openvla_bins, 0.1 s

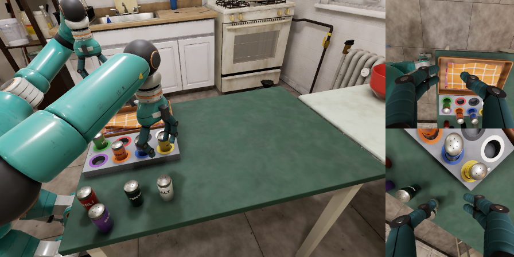R -88 44 543, 6 79 61, 56 -54 63, 52, tips 0 -35 146, 12 34 146, -12 34 147. L -372 -200 787, 7 79 61, 98 -18 12, 40, tips 0 29 145, 12 -28 147, -12 -28 146. Base. Camera 480, -6 -79 -61

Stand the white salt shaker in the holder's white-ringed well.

129 134 121 128 128 128 106 128 128 128 128 128 128 128 128 128 128 128 128 128 128 128 81 128 128 128 128 128 128 128 128 128 128 128 128
